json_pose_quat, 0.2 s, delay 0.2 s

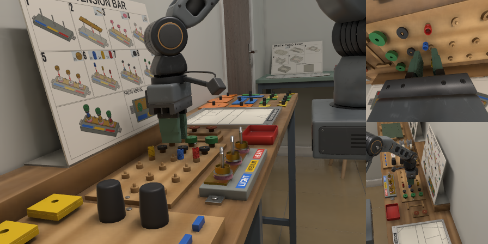R 435 306 51, -1 -1 -100, 1 100 -1, 22. Camera 182 906 202, 36 -91 -19, -93 -35 -8
{"arm": {"position": [0.435, 0.306, 0.051], "rotation": [0.004, -0.007, -1.000, 0.005], "gripper": 0.022}}

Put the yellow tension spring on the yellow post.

{"arm": {"position": [0.477, 0.314, 0.050], "rotation": [0.002, -0.007, -1.000, 0.004]}}
